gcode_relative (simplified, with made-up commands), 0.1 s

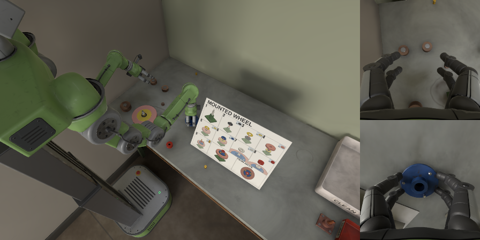R 540 -168 14, 0 0 -100, 82 57 0, 68, tips 19 -42 147, 18 41 146, -18 40 146, -18 -43 146. L 545 196 170, 55 -10 -83, -18 -98 0, 82, tips 19 49 146, 18 -49 147, -18 -49 147, -18 49 146. Base. Camera 21 -627 1017, 38 42 -82, 65 -76 -8

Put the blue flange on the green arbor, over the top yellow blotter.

T1 G91 G1 X0.0 Y0.0 Z0.0 A0.0 B0.0 C0.0 S51.8
T2 G91 G1 X0.0 Y0.0 Z0.0 A0.0 B0.0 C0.0 S82.5
